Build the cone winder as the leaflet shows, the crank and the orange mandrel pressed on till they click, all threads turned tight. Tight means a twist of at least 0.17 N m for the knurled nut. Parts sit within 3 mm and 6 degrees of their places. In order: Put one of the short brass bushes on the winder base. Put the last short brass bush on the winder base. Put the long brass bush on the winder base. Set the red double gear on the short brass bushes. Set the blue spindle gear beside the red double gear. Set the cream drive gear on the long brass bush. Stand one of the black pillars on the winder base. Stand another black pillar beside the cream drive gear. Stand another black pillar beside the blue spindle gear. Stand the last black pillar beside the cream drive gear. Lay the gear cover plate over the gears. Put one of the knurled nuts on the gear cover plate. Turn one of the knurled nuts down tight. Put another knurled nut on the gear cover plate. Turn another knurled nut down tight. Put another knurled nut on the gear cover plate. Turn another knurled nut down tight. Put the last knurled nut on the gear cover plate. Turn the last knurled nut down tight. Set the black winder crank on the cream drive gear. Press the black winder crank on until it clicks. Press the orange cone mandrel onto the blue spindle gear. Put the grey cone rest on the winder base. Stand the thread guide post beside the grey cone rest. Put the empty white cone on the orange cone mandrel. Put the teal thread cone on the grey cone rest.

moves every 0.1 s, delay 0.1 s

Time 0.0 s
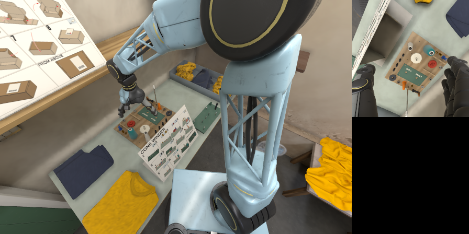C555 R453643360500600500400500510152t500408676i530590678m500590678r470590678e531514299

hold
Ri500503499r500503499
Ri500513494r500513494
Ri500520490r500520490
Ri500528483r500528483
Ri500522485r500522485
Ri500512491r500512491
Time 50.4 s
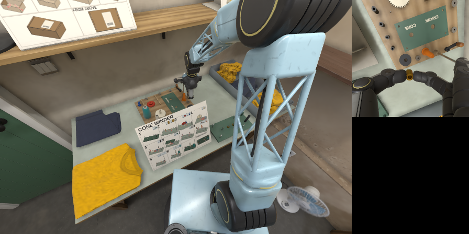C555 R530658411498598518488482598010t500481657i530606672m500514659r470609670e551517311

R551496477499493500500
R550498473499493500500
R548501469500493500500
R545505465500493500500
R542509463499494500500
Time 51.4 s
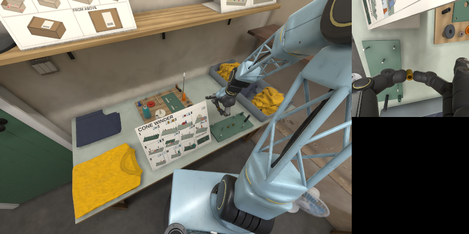C555 R576665378494598516465482592010t500481657i530606672m500514659r470609670e571509292

R521533471
R515531478499498500500
R510527484
R507522490500499499500
R504518494
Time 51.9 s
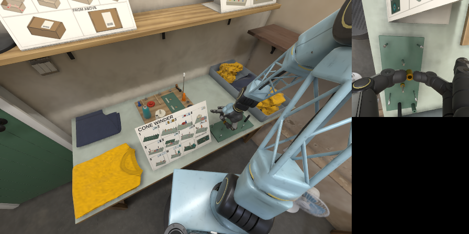C555 R585681365492598516460482590010t500481657i530605672m500514659r470609670e581513297

R502512498
R500508499
hold
R500501500
hold
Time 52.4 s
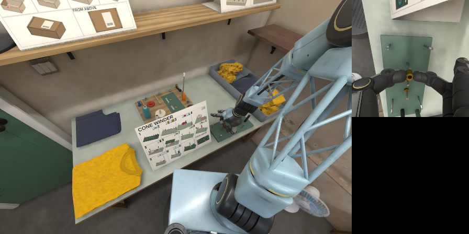C555 R586687363493598516460483590010t500481657i530605672m500514659r470609670e584515302

hold
R498503502496500498500e494502509
R498506503493500497500
R498507503494500497500
R500505500
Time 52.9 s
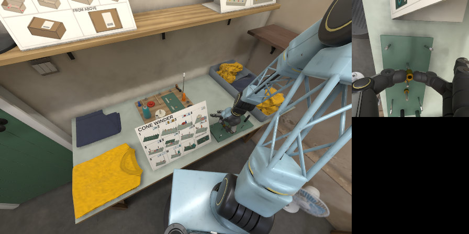C555 R586688364495599511460488591010t500481657i530605672m500514659r470609670e582516305

R500504499
R500505500
R500506500
R500508500
R500512500
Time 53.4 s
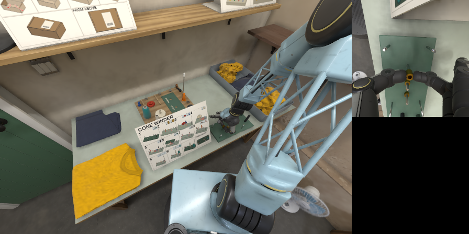C555 R586691364496600509460490591010t500481657i530605672m500514659r470609670e581518309

R500515500i500502498m500493497r500499501
R500514500
R500512500
R500508500
R500505500
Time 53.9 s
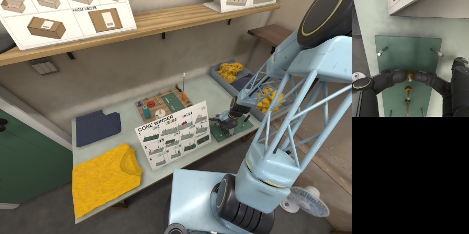C555 R586698364496600509460490591010t500481657i530602674m500514659r470606671e583522315

hold
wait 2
R500500500t500503499i500503498m500496499r500501499
Rt500500499i500501500m500499500r500501500
Rt500499500m500501500r500501500
Rt500499500
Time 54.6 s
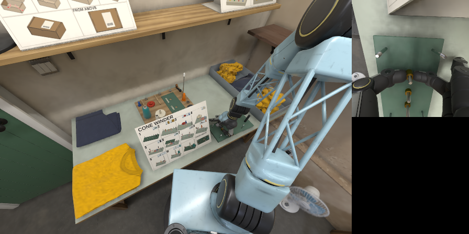C555 R586699364496600509460490591011t500481658i530601675m500515660r470605673e583523316

Rt500499500m500501500
Rt500499500m500502500r500501500
Rt500495500i500505497m500506500r500505497
Rt500494500i500513491m500507500r500512492
Rt500496500i500515489m500505500r500514489
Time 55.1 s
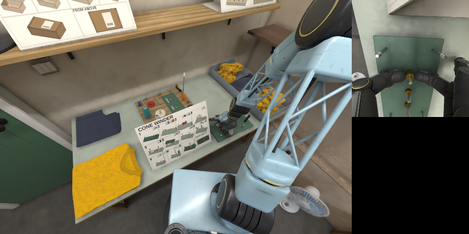C555 R586699364496600509460490591018t500477658i530605673m500519660r470608670e583523316

Rt500499500i500510493m500502500r500512490
R500495500t500501500i500511491r500509492
R500487500i500508493r500508493
R499480505t500498500i500506495m500503500
R498477514t500494500m500506500r500506495
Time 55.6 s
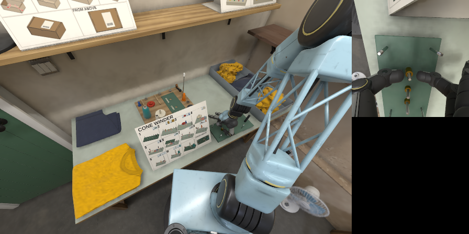C555 R586696364497600509460490591024t500475657i530620662m500522660r470619662e582521314

R494480529r500503497
R489487542i500504497r500505496
R480496553t500503499
R470507550
R461511539500499500500t500501500i500501499
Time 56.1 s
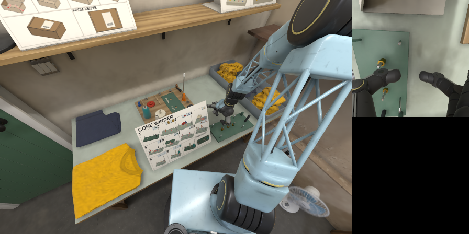C555 R580689383496600509460491591036t500469658i530624657m500528660r470624657e577521315

R454512528500498500500
R452511519500493500500
R455507512500487500500
R458505507499482499500
R459503506499480499500
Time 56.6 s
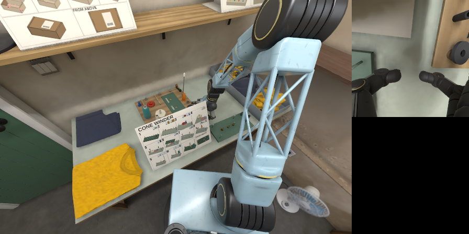C555 R557694395496600507448492585036t500469658i530625657m500528660r470625657e566528328

R454503509499481499500
R450501514499485499500
R449498521499490500500
R451494529
R454493534500498500500
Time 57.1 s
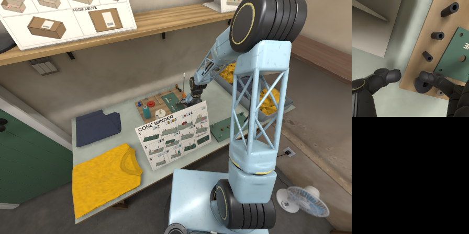C555 R533694403496600503427495569036t500469658i530625657m500528660r470625657e556532334

R453493534501498500500
R450496530501497500500
R448498525500497500500
R445499519500496500500
R443499515501496500500
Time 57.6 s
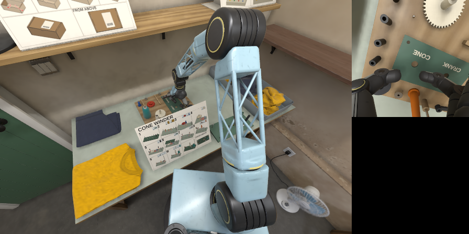C555 R507692418497600502424496565036t500469658i530625657m500528660r470625657e542540341

R443497512501496500500
R442498510500496500500
R442500508500496500500
R442502507500496500500
R446502505500496500500
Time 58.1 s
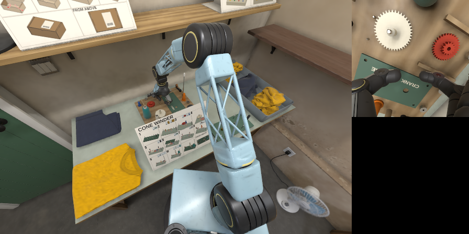C555 R477691424497600502420497559036t500469658i530625657m500528660r470625657e527549345

R454502504501496500500
R464502502501497501500
R473503501501498501500
R482503502
R490503501500499500500
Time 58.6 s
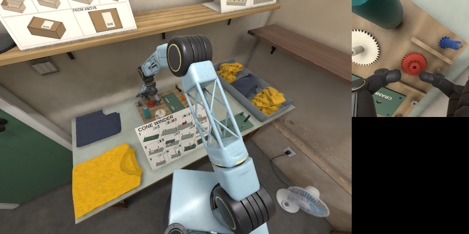C555 R457693426497600502417497555036t500469658i530625657m500528660r470625657e515557347

R495502500
hold
hold
hold
R501506499
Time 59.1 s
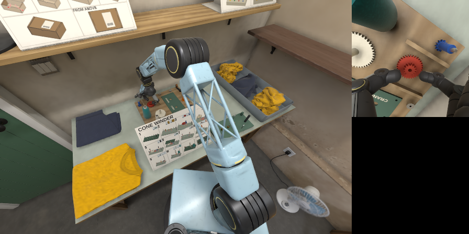C555 R455694426497600502416497555036t500469658i530625657m500528660r470625657e513559348

R501511499500501501500
R501512499
R500507500
hold
hold
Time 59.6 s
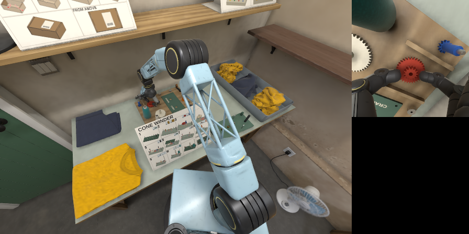C555 R455698426496600502417496555036t500469658i530625657m500528660r470625657e513561349

Rt500502500m500498500
Rt500505500m500495500
hold
Rt500504500m500495500
Rt500503500m500495500
Rt500503500m500495500
Rt500499499i500499501m500498499r500499500
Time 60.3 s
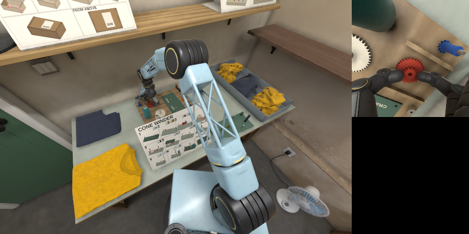C555 R455698426496600502417496555026t500474658i530625657m500523661r470625657e513561349

Rt500501498i500495504m500495497r500496503
Ri500493506r500493506
R501497499t500503499i500493506m500495498
R501493499i500492506r500493505
R504485499i500493505r500493505
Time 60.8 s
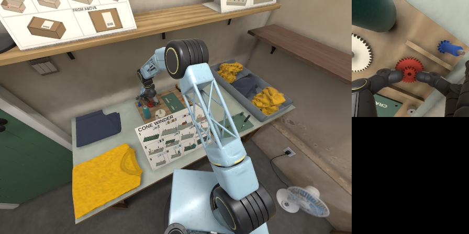C555 R455697426497600502417496555024t500474657i530618663m500521659r470618662e513561349

R509479498t500504498i500493505m500494498r500492505
R522478496t500505498i500492505r500492505
R535482493i500492505m500493497r500492505
R547488492t500506498i500492505m500491497r500493504
R552492490i500492505m500491496r500493504
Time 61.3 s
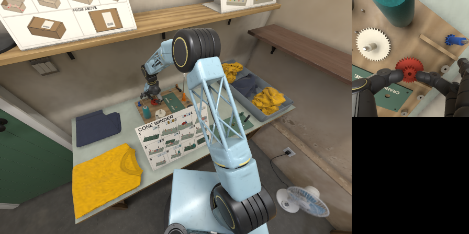C555 R466688423496600502417496555024t500474658i530606670m500521660r470607670e519552345

R554495489500501499500i500492504r500492504
R555497489
R555497489i500496502r500494503
R555498490i500497501
R554498489499501500500
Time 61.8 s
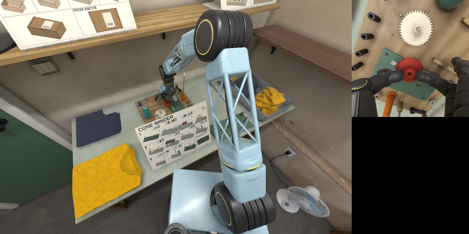C555 R494686418497600503417496556024t500474658i530597675m500521660r470597675e534541340

R554498489
R555497489
R555498489
R554498490
R554498490
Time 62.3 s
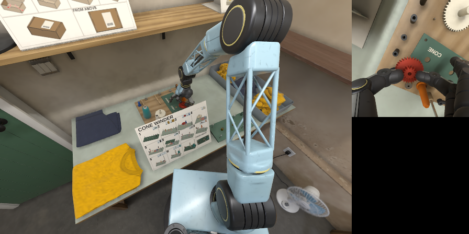C555 R522685412497600503418496557024t500474658i530595676m500521660r470596676e550533335

R554498489
R555498489500501500500
R554498488
R554497487499501499500
R552498484499501499500
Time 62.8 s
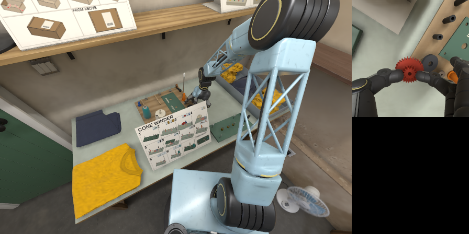C555 R550684406496600503418495557024t500474658i530595676m500521660r470596676e565529329

R551499481
R550498476
R548497472
R544498467
R541498464
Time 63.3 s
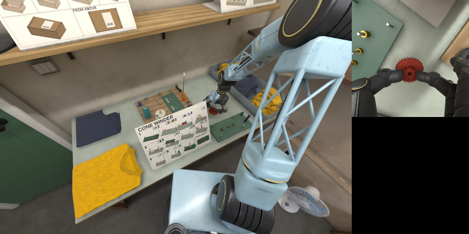C555 R576683394497600502418496558024t500474658i530595676m500521660r470596676e577524321

R539499461499501500500
R537499461
R532500464500501499500
R526500471
R518503479
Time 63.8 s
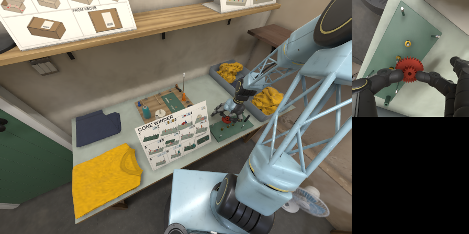C555 R594683374497600503419496559024t500474658i530595676m500521660r470596676e586519309

R513505486499500500500
R507506492
R503504497
R500502500
hold
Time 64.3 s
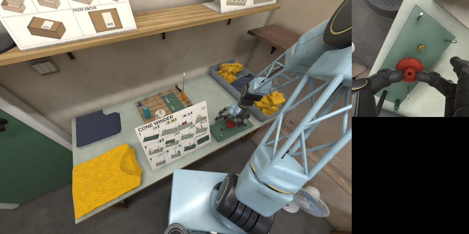C555 R599685369497600502419497559024t500474658i530595676m500521660r470596676e589519306

hold
hold
R499503500
R498506500
R498507500
R499506500
